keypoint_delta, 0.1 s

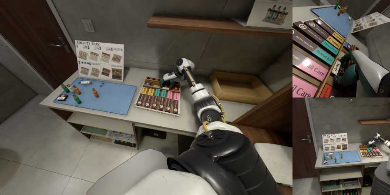R 173 542 587, -1 100 0, -98 -1 22, 47, tips 16 17 125, 22 79 127, 4 78 127, -10 40 66, -21 39 60. Base. Head -32 47. Camera 579, 2 76 65, 100 -2 0

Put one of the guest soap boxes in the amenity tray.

R501503499486500504515501498t500505500i500497500m500497500r500500499l500500500 B500500500
